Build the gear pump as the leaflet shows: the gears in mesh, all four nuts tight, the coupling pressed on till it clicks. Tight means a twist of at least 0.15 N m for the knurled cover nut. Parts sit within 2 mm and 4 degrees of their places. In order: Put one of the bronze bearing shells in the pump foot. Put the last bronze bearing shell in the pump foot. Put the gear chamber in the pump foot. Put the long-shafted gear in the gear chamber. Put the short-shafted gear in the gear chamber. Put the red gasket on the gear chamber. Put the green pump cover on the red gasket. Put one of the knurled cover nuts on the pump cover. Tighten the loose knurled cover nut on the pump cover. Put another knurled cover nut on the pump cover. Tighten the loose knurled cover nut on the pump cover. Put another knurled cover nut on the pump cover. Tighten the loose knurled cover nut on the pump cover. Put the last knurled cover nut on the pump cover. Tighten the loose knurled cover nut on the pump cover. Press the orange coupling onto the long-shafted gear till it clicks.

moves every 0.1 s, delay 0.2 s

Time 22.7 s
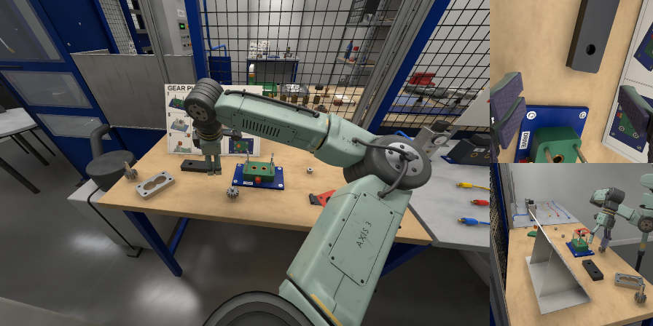C538 R467585360489591539484460590092e558548308

R444512493494480493500e450499530
R444512492490480491500e441499529
R445511492487480489500
R446512492484480488500
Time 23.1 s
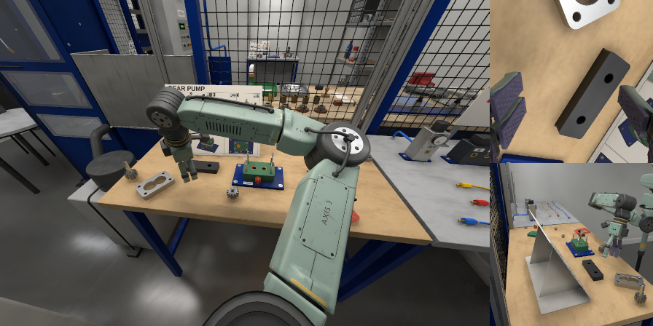C538 R443590357486594532455466582092e539548321

R449513493483481489500
R463514495487486492500
R478515496492492496500
R491510498497497499500e488504502
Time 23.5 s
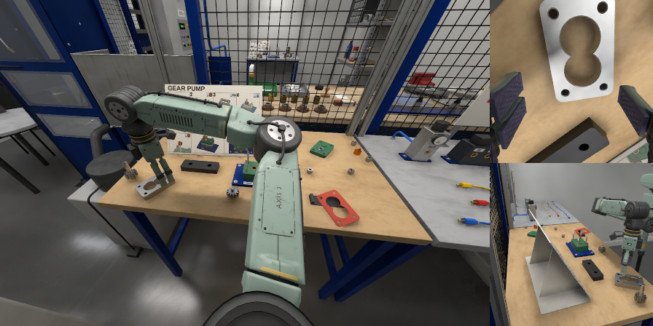C538 R421595354496600507430492571092e511550331

R498504500500499500500
hold
hold
R500506500
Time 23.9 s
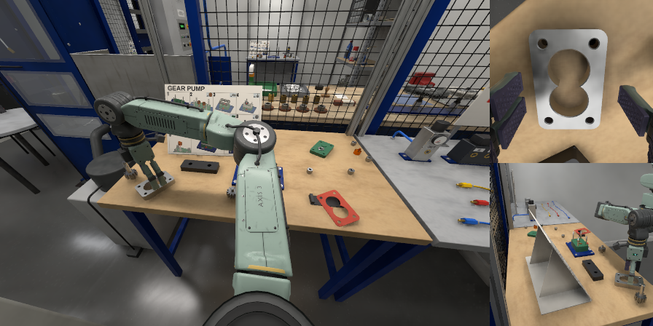C538 R415599353500600500424500565092e502553332

R500512499
R501515499500499500500
R501513499500499500491
R501508499
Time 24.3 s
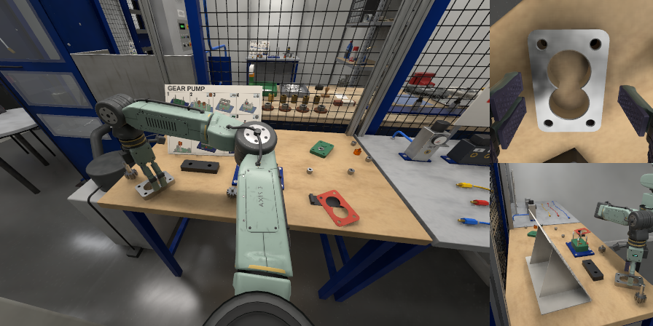C538 R415601353500600500424500565092e502554333

hold
hold
R500500500500500500460
R500500500500500500460
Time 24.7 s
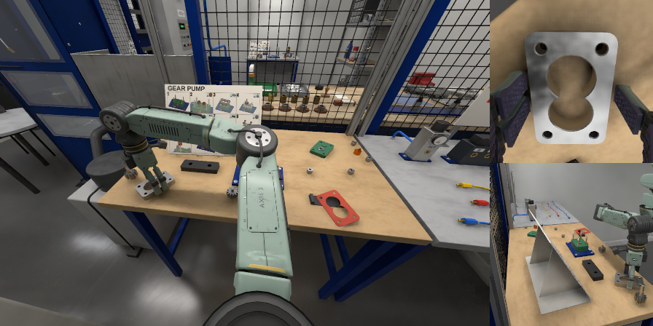C538 R416605352500600500423500564082e503556333

R500500500500500500460
R500500500500500500460
R500500500500500500490
R500500500500500500490
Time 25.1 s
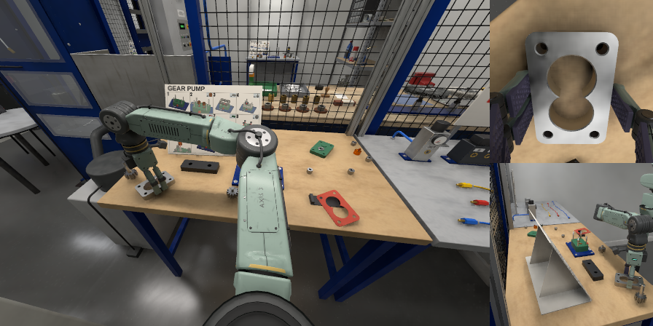C538 R416605353500600500423500564074e503556333

R500498501500500500490
R501486501
R505473501502502501500e506484495
R521468503508507505500e531479491
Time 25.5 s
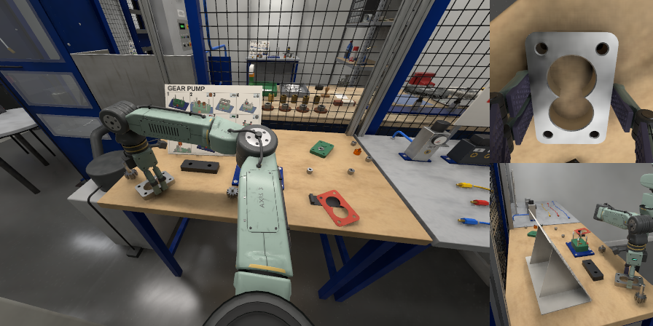C538 R416605353500600500423500564074e503556333

R539471506515512509500e558481486
R552476509518515512500e574487480
R555479509517516512500e574490474
R554481508513516510500e565494471
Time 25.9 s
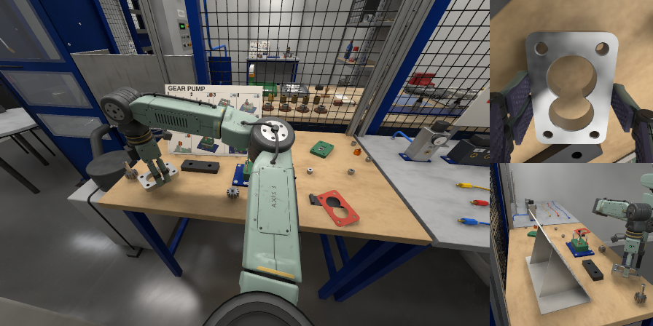C538 R424594354494599512430487570074e515549330

R555481508510516508500e557497470
R556481508506516506500e548499470
R556481508502517504500e540498471
R555482508500517502500e533498473
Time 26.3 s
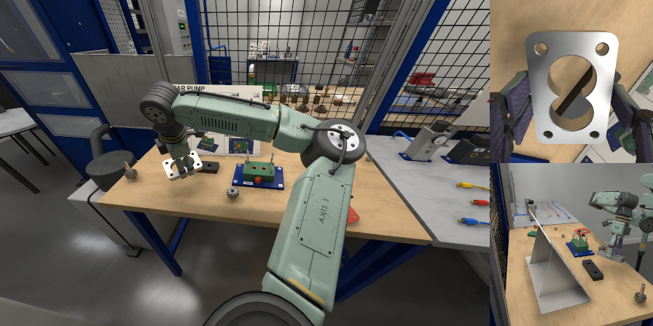C538 R447586358484592535452462579074e543547318

R557482508498517501500e529497473
R558484507494517501500e524498475
R559487507490517500500e520499478
R557491507486517500500e513499485
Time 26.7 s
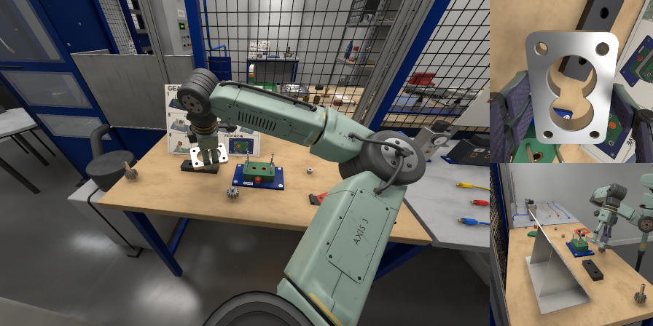C538 R469579361489591539473459587074e558546307

R559493507482517500500e508497489
R557496506478517499500e502497496
R551499505478515498500e497496501
R536506504484511498500
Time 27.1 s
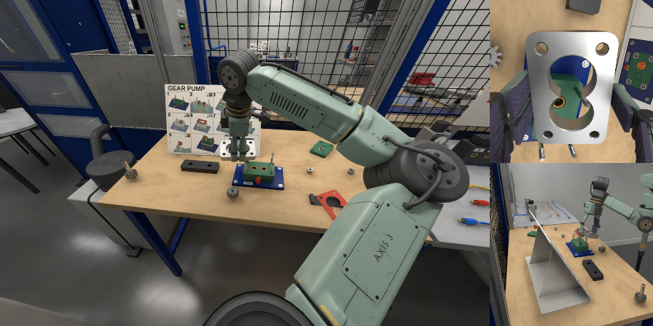C538 R494574364496597523496476597074e565546299

R520512503491506498500
R507510501
hold
R499499500500500500500
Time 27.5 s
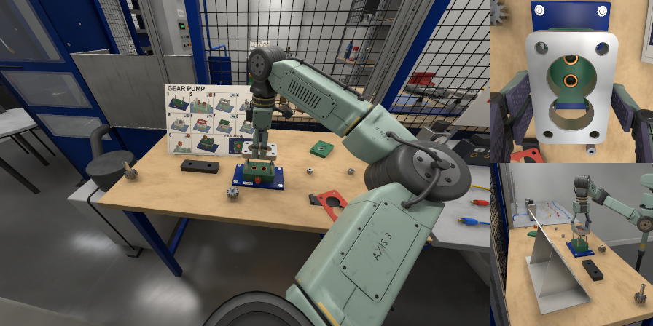C538 R510577365499600501512499599074e565546300

hold
hold
R499501500
R499502499
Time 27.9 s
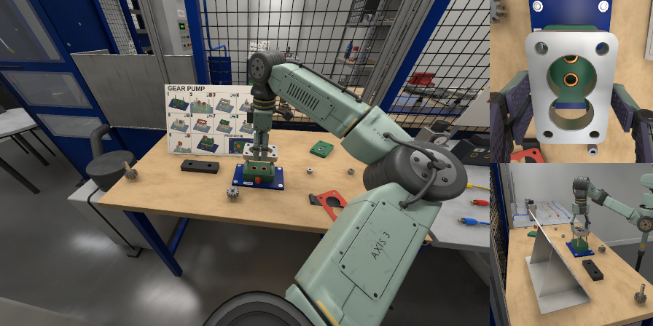C538 R510578366500600500513500599074e565547300

R499503499
R499502500
R499503500
R500505500
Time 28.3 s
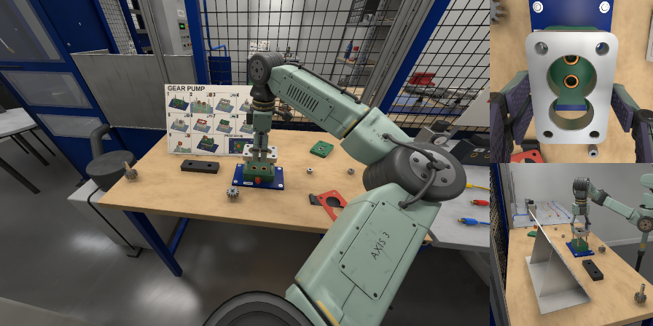C538 R510579365500600500512500599074e565547300

R500506500
R500505500
R500505500
R500505500
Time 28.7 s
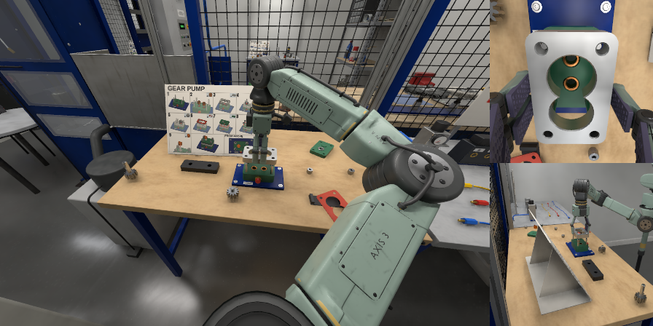C538 R509581365500600500512500599074e565549300

R500505500
R500505500
R500505500e501500499
R500505500e501499498
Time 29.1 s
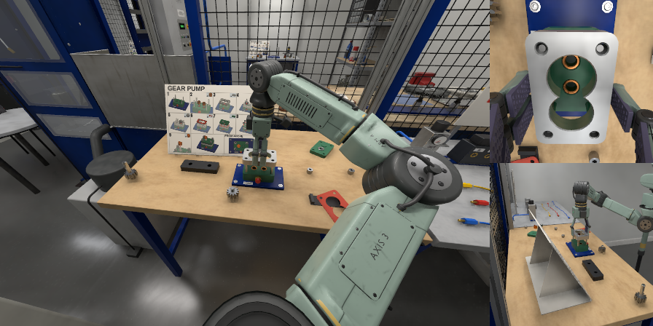C538 R509583365500600500512500599074e566550300

R500505500
R500505500
R500505500
R500505500
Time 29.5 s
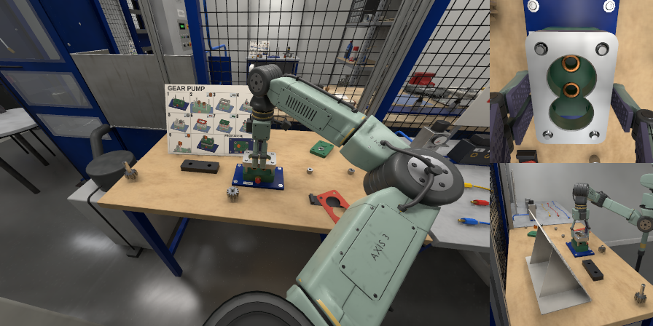C538 R510586365500600500512500599074e566550300

R500505500
R500505500
R500505500
R500505500
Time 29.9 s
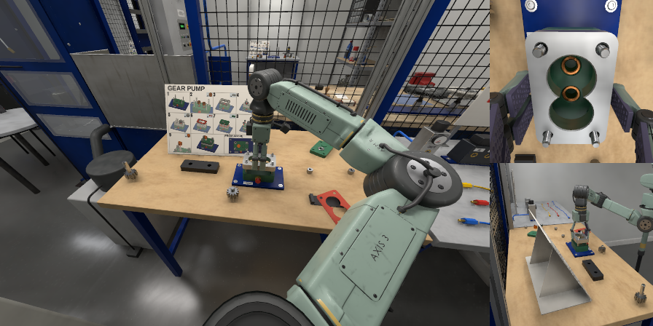C538 R510588365500600500512500599074e567552300

R500505500
R500505500
R500505500
R499505500
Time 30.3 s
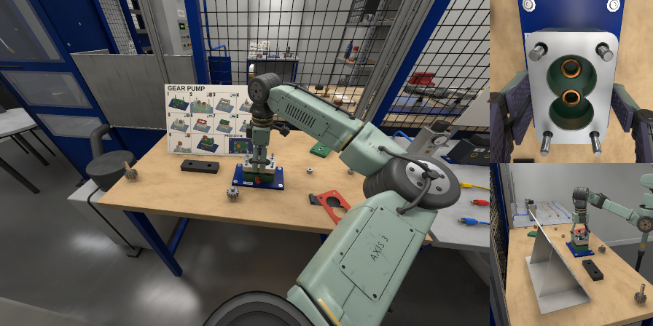C538 R510591365500600500512500599074e568553300

R499505500
R500505500
hold
hold
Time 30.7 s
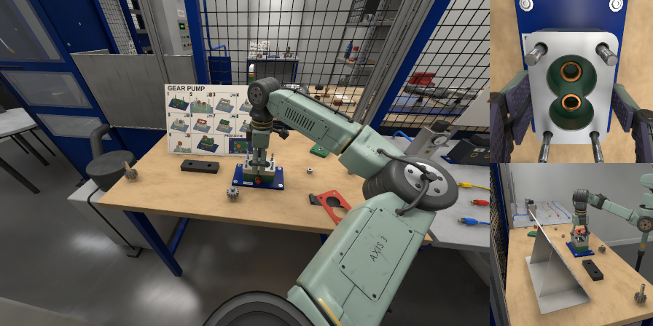C538 R509593365500600500512500599074e568555300

R500502500500500500514
R500500500
hold
R500496500
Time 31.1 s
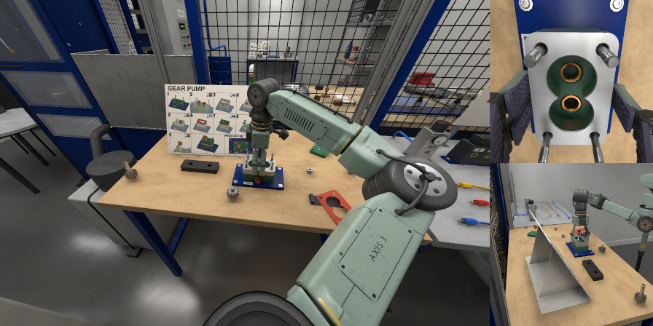C538 R509594365500600500512500599078e568555300

R500486500e497490499
R498473500500500500460e494484499
R490462500503500501460e491479500
R478460500507500502460
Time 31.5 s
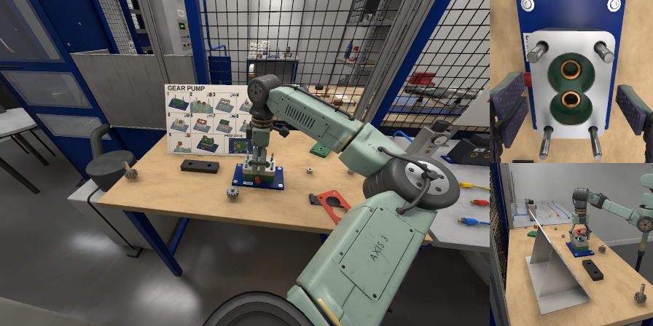C538 R509590365500600500512500599088e568553300

R461472500513500503460
R447489500518500504461e493493504
R440499501519500504500e492494506
R439501501518500505500
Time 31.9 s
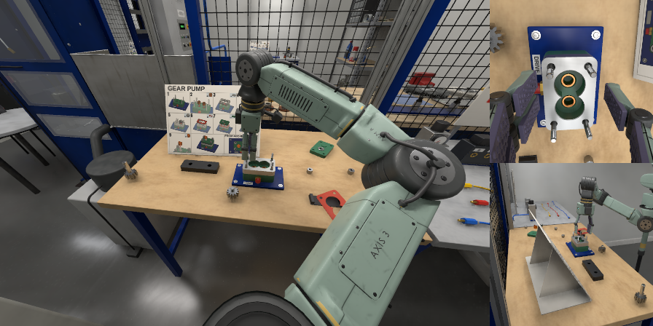C538 R498577366497599513513487598062e564546301

R438501500515500505500e482507523
R439501500511500506500e476508527
R438501499507499506500
R440501499503499506500
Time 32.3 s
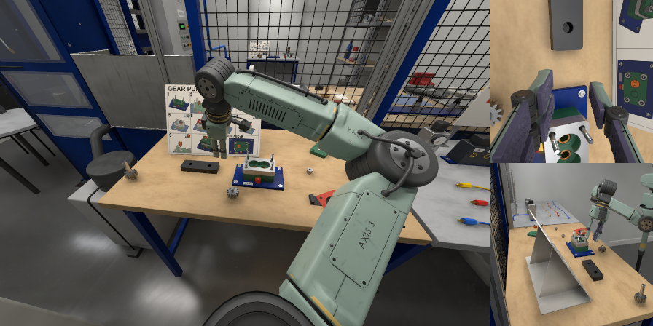C538 R473577366491593536514466593036e559545306

R439501499501499506500e461510532
R440501499499499506500e458512531
R441502499498499505500e455505525
R441501498497499503500e452498520
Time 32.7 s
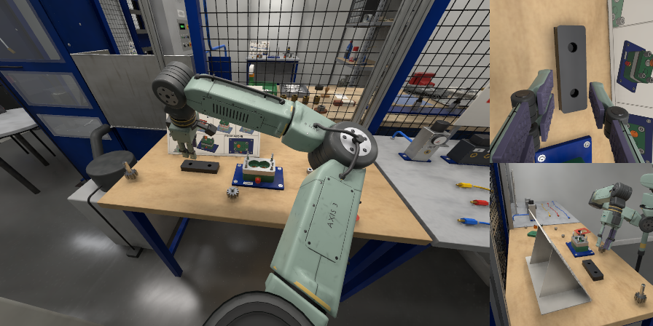C538 R448577365484591539516463592036e544547318

R439501498494499500500e443495518
R440501498491499497500e436494515
R442501499487499494500e427494510
R441501498485500492500
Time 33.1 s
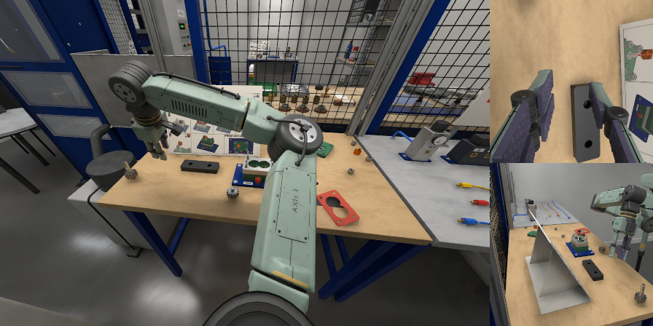C538 R424577364481593532516470594036e523547327

R445502498484500491500
R451502497485500491500e417500489
R461505497488500492500e430500484
R473509498493500495500e450503487
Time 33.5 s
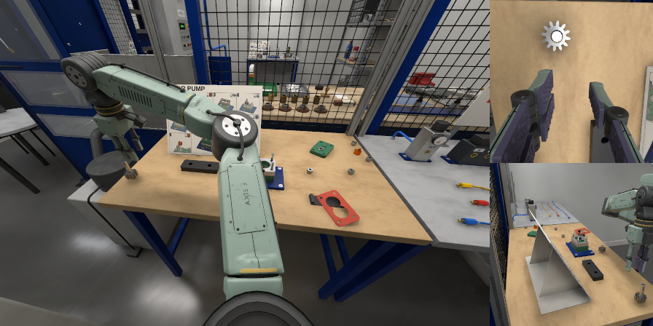C538 R400578363493599510513491599036e490546329

R486509500496500497500
R495505501
hold
hold
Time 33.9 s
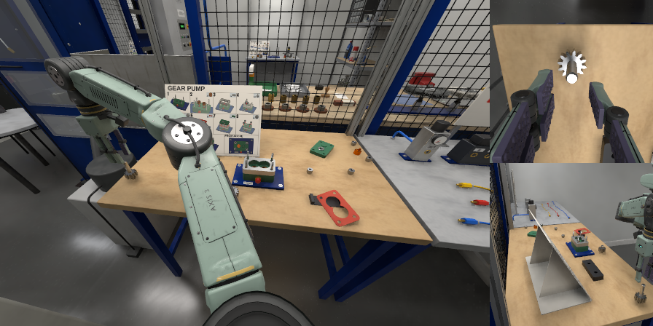C538 R390581363500600499513501599036e467547324

R500502501
R498509501
R497518502
R498524501
